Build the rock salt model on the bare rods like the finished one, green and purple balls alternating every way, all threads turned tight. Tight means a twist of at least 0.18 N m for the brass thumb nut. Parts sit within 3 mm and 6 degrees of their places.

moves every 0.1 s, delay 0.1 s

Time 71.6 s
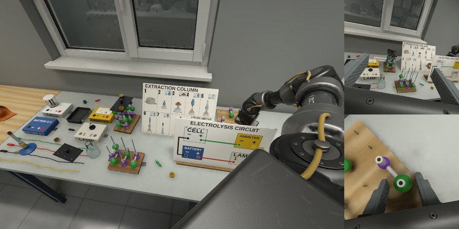C544 R611678404534586539576500435045e608567346 L368573274543507590590500457110e367596161 E462544

hold
R500500499500500500479
R500500500
hold
hold
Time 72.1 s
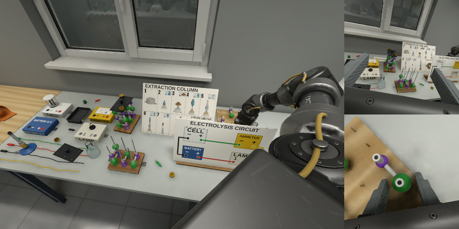C544 R610680404534586539576500435033e607567347 L368573274543507590590500457110e367596161 E462544

hold
hold
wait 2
R500491500500500500504
R500481500
R500466500500500501500
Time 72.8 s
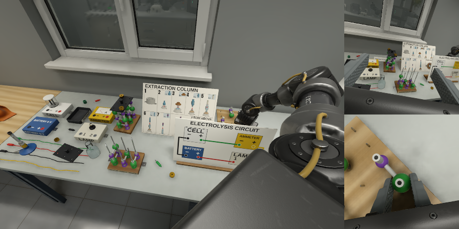C544 R611677403534586539576500435030e609566345 L368573273543507590590500457110e367596161 E462544

R498454499501499502500
R490443496504492505500
R481439493506484507500
R474438490507476506500
R468440488507471504500
